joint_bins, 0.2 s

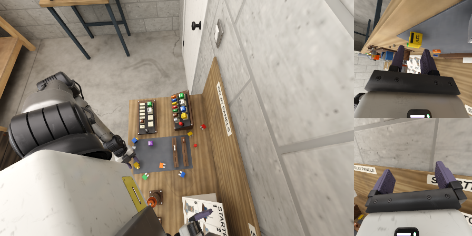R joints -59 -1 -19 135 12 39 138, 196 -156 393, 92 -11 38, -19 -97 17, 94. L joints -18 61 -73 107 -22 -5 19, 10 230 56, 8 -64 -76, 99 12 0, 39. Torso joints 585. Base. Head 56 69. Camera 191 46 905, 20 30 -93, 83 -56 0

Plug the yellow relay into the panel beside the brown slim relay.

128 128 128 128 128 128 128 255 128 127 128 126 128 129 128 106 128 128 128 128 128 128
